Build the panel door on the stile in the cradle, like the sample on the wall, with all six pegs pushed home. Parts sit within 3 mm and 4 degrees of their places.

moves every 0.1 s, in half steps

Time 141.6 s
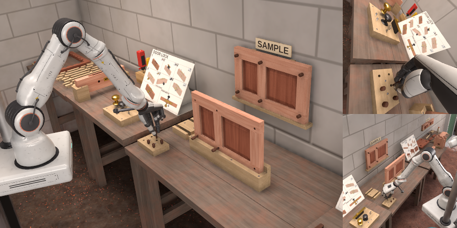C526 R456732673521598497517499598002t522556676i534579678m508580678r486558584l470558576e396583607

R516428484506510506500t500514495r499501496l500501497
R544440456518530513500t501517494i498492497m500490495l500501497
R570462428531548523500t501519493i498491496m500489495r499502498
R586484409538558527500r500502498l500501498
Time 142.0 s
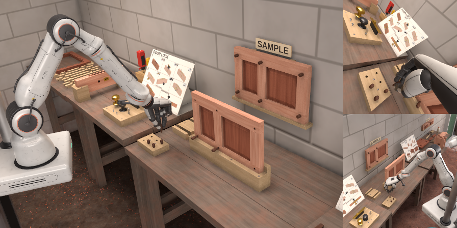C526 R464722666513599506537490592002t523556676i534578678m508580678r486559581l469559573e395578597

R589502404539560525500l500501499
R584514403539560521500r500502499
R586518397542564520500
R581524394540564519500
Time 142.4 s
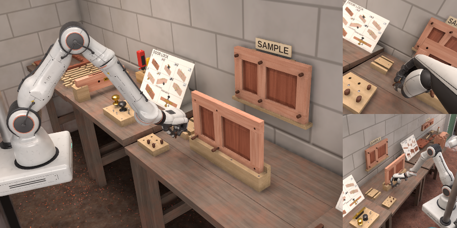C526 R484724644503593536580476555001t523556676i534578677m508580678r486561579l469560572e406583587

R578526390539564516500
R576528387540564514500
R574528386541562510500
R570528384540560507500
